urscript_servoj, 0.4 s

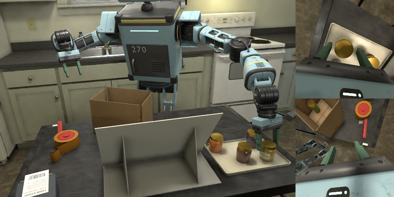R joints 47 64 -15 124 84 -88 -13, 427 -308 1023, 27 37 -89, 82 -58 1, 60. L joints 92 58 -100 45 -86 53 -151, 540 649 817, 19 15 -97, 64 -77 0, 76. Torso joints 465. Base. Camera 1418 447 1362, -87 -30 -39, -31 95 -3
servoj([0.8194, 1.1228, -0.2642, 2.1646, 1.4745, -1.5301, -0.2203]) # right
rq_move(116) # right
servoj([1.5984, 1.0058, -1.7492, 0.7803, -1.4957, 0.9326, -2.6338]) # left
rq_move(79) # left
set_torso([0.465])
set_base([0.000, 0.000, 0.0000])

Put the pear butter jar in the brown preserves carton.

servoj([1.5905, 1.0001, -1.7470, 0.7705, -1.4917, 0.9267, -2.6396]) # left
